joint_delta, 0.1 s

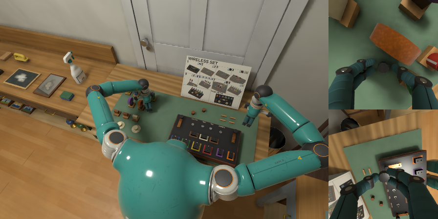R joints 101 83 -82 107 -75 86 54, 446 -307 223, 0 0 -100, -99 16 0, 17, tips 0 -17 146, 12 15 146, -12 17 147. L joints 84 72 -89 95 -88 66 71, 482 326 35, 0 0 -100, 86 51 0, 36, tips 0 27 145, 12 -26 147, -12 -26 146. Torso joints 470. Base. Camera -171 -143 1118, 50 27 -82, 36 -93 -8

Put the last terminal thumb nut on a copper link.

R497503504510499500465485t500509497i500494498m500491497 L500500500500500500500499t500498500i500502500m500501500 B500500500
